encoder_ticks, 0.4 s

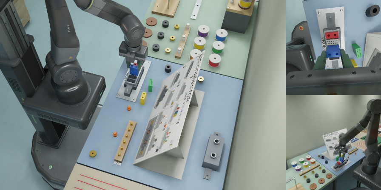R joints -44 14 121 0 45 -45, 304 147 95, 0 0 -100, 100 -2 0, 36. Torso joints 378. Base. Camera 604 -683 1188, -17 53 -83, 95 30 0
1547,2209,3420,2050,2563,1534,36,378,0,0,2048

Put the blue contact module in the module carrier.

1547,2228,3429,2050,2535,1535,27,378,0,0,2048
